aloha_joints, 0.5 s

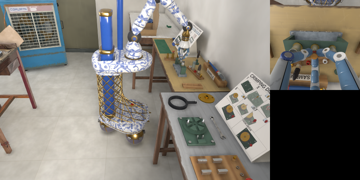R joints 2 20 -6 115 0 45 -71, 463 -58 928, 0 -4 -100, 45 89 -3, 12, tips 0 -15 145, 11 6 145, -12 7 145. Torso joints 515. Base. Camera -8 -1471 1572, 5 82 -57, 100 -4 4
[0.035, 0.347, -0.102, 1.998, 0.000, 0.792, -1.231, 0.09, 0.000, -0.015, 0.145, 0.011, 0.006, 0.145, -0.012, 0.007, 0.145, 0.515, 0.000, 0.000, 0.000]

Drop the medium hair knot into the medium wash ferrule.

[0.035, 0.340, -0.102, 1.995, -0.001, 0.803, -1.230, 0.14, 0.000, -0.020, 0.146, 0.014, 0.008, 0.145, -0.016, 0.009, 0.145, 0.515, 0.000, 0.000, 0.000]
